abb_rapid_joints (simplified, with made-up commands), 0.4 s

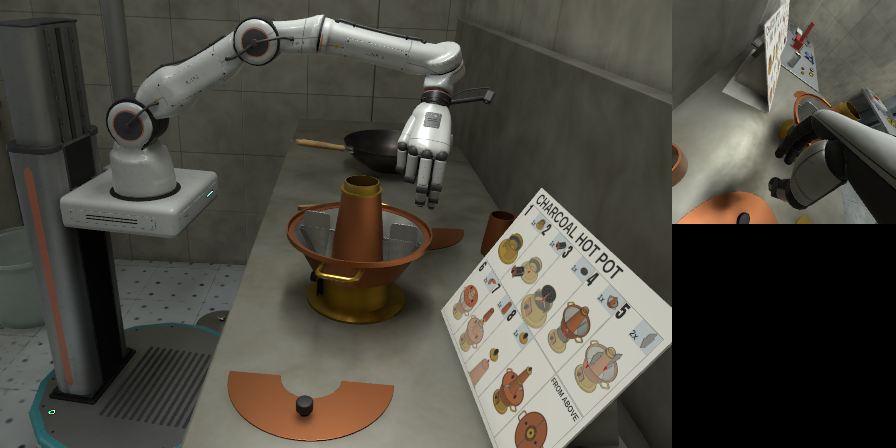R joints -5 50 50 -67 109 67, 763 -49 157, -5 8 -100, -10 -99 -7, 35, tips 22 38 177, 33 94 178, 9 94 178, -14 57 94, -31 56 85. Torso joints 475. Base. Camera 722 -1215 593, -13 90 -41, 99 16 4
MoveAbsJ [-5.2,50.1,49.7,-66.6,109.2,67.3], v10, fine, tool0;
g_MoveTo 35.1;
Set_thumb [21.5,37.6,176.7];
Set_index [33.5,94.1,178.4];
Set_middle [8.6,93.9,178.1];
Set_ring [-14.2,56.9,94.0];
Set_little [-30.6,55.5,84.7];
Set_torso [474.7];
Set_base [0.0,0.0,0.0];

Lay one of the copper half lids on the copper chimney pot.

MoveAbsJ [-7.0,52.1,49.7,-60.7,112.1,83.8], v150, fine, tool0;
g_MoveTo 34.2;
Set_thumb [21.7,38.4,176.8];
Set_index [33.4,94.0,178.6];
Set_middle [8.6,93.9,178.2];
Set_ring [-14.3,56.4,94.0];
Set_little [-30.1,55.3,85.3];
